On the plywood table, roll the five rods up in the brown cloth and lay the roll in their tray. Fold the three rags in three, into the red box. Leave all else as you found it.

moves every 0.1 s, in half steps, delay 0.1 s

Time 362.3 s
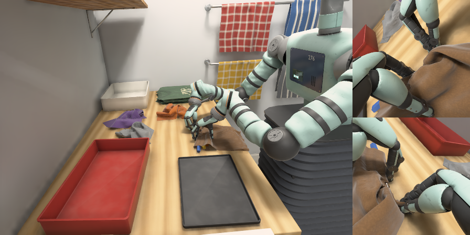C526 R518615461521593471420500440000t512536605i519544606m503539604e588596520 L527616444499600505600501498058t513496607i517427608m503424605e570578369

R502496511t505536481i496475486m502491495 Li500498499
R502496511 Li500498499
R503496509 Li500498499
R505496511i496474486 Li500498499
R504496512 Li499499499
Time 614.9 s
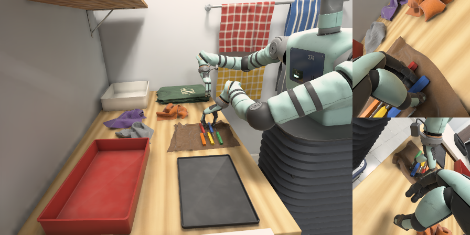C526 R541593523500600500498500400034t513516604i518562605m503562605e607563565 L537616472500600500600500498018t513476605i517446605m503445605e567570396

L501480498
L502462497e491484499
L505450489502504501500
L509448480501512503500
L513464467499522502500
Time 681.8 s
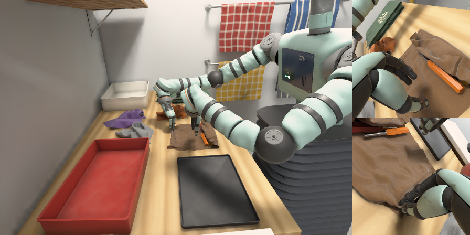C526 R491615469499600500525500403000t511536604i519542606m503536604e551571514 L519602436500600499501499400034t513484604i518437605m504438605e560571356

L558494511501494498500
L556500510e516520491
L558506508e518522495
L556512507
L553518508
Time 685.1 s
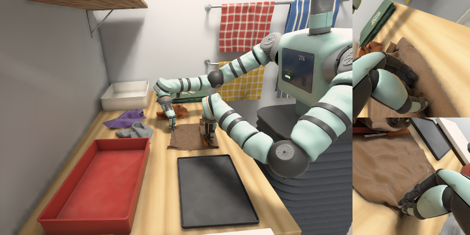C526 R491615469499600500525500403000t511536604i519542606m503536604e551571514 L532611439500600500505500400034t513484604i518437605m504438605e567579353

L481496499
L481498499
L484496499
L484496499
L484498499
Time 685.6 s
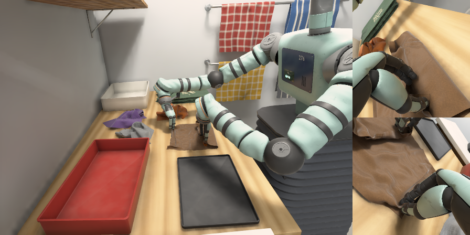C526 R491615469499600500525500403000t511536604i519542606m503536604e551571514 L527611439500600500505500400034t513484604i518437605m504438605e566578356

L487498498
L492496497
L497496498
hold
hold
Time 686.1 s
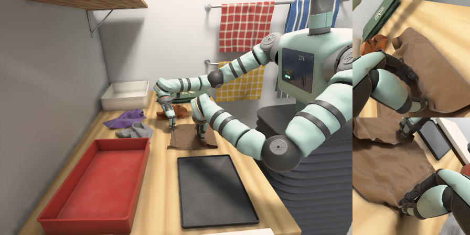C526 R491615469499600500525500403000t511536604i519542606m503536604e551571514 L523611438500600500505500400034t513484604i518437605m504438605e564577357

hold
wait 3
L500498500
L498498499
L495498497
L493500495
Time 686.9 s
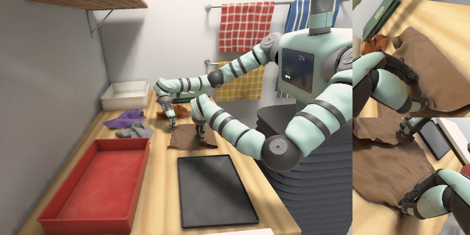C526 R491615469499600500525500403000t511536604i519542606m503536604e551571514 L523611438500600500505500400034t513484604i518437605m504438605e564577357

L493500495
L495500497
L498504496
L498506496
L499506497
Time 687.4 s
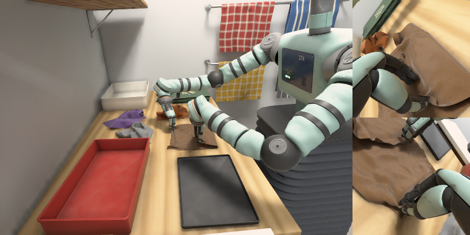C526 R491615469499600500525500403000t511536604i519542606m503536604e551571514 L521613437500600500505500400034t513484604i518437605m504438605e564577357

L502506497
L502504497
hold
L503498499
L503498499
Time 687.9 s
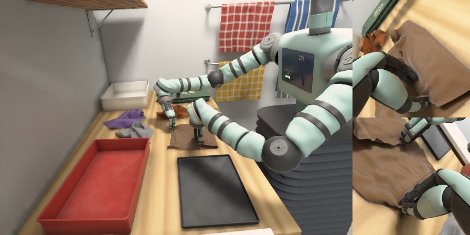C526 R491615469499600500525500403000t511536604i519542606m503536604e551571514 L520615437500600500505500400034t513484604i518437605m504438605e565578357

hold
hold
hold
hold
hold
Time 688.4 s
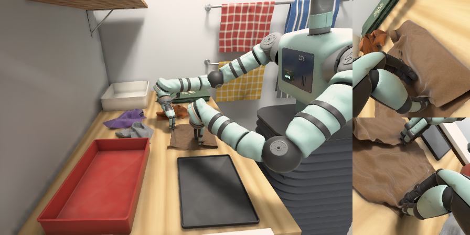C526 R491615469499600500525500403000t511536604i519542606m503536604e551571514 L520615437500600500505500400034t513484604i518437605m504438605e565578357

hold
L492494497498502499500i500499501
L483490496t500495499i500502500m500502499
L476484496500502500500t501491498i500505499m500503499
L471478492t501491499i500506499m500504499
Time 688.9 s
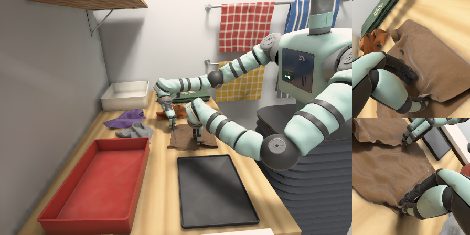C526 R491615469499600500525500403000t511536604i519542606m503536604e551571514 L518614436500600499504499400033t513483604i518437605m504438605e564577358

L472474491500504500500t500503501i500499501m500499501
L474474492i500497501
L483482496500502500500
L497492498
hold
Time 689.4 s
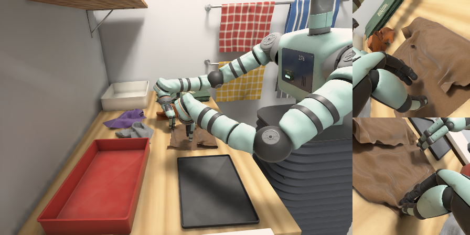C526 R491615469499600500525500403000t511536604i519542606m503536604e551571514 L511609435501600500502500400031t513482605i518438605m504438606e559572360

hold
hold
hold
hold
hold
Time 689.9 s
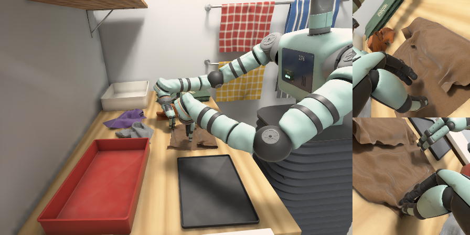C526 R491615469499600500525500403000t511536604i519542606m503536604e551571514 L511609434501600500502500400032t513482605i518438605m504438606e559572360

hold
L500496500t500498500i500501500m500501500
L492496497500502500500t500497500i500502500
L485494494500504500500t500492499i500505499m500503499
L474492492500504500500t500498500i500501500m500501500
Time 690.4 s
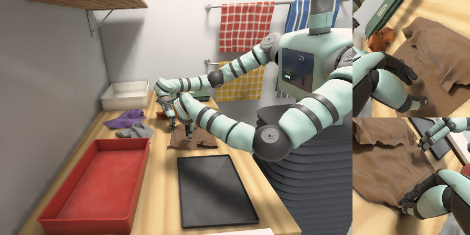C526 R491615469499600500525500403000t511536604i519542606m503536604e551571514 L510609434501600500501500400029t513481605i518439605m504439606e559571360

L466492489502506501500t500501500i500501500m500502500
L462492488501506503500
L462492488499506502500
L462492488499506502500
L464492489501506503500
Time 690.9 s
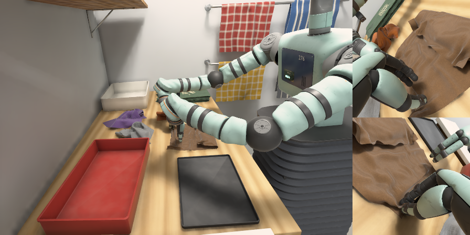C526 R491615469499600500525500403000t511536604i519542606m503536604e551571514 L500608431501600500496500400026t513480604i518441605m504441605e555567366

L466500489501506503500
L472512491
L485524494499502502500
L497532498
L501526498
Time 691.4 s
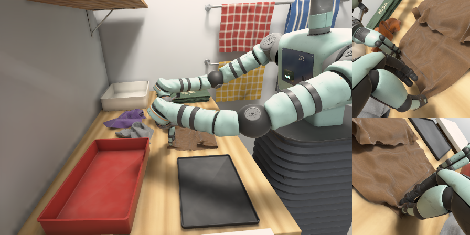C526 R491615469499600500525500403000t511536604i519542606m503536604e551571514 L491611429500600500491500400026t513480604i518441605m504442605e552562374

L501518498
hold
hold
L504496498
hold
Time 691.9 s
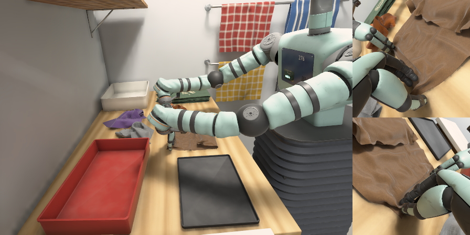C526 R491615469499600500525500403000t511536604i519542606m503536604e551571514 L491616429500600500491500400026t513480604i518441605m504442605e552563377

hold
hold
hold
L506496499
hold
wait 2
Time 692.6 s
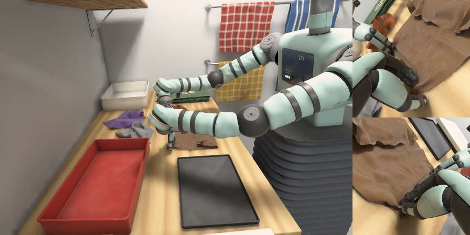C526 R491615469499600500525500403000t511536604i519542606m503536604e551571514 L491616429500600500491500400026t513480604i518441605m504442605e552563376

hold
L504498498
L504500498
L504502498
L504502498
hold
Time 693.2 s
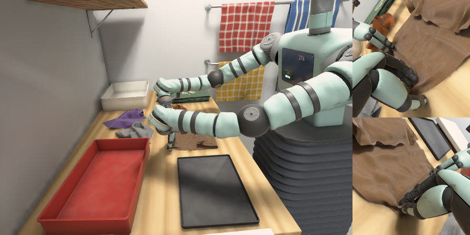C526 R491615469499600500525500403000t511536604i519542606m503536604e551571514 L491616429500600500491500400026t513480604i518442605m504442605e552564376

Lm499499500
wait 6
Lm501499501
hold
L504502501t500495500i500504500m500504500
Lm500505500
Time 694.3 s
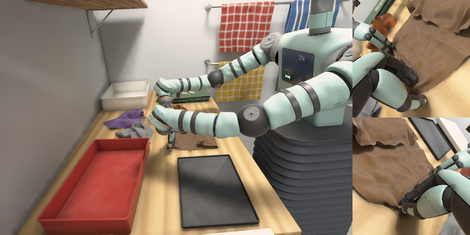C526 R491615469499600500525500403000t511536604i519542606m503536604e551571514 L491616429500600500491500400026t513480604i518442605m504442605e552563376

L505500503t500495500i500504500
L504500505t500495500i500504500m500505500
Lt500495500i500504500m500504500
L505500503t500494499i500504500m500504500
L504500505t500492499i500505500m500505500
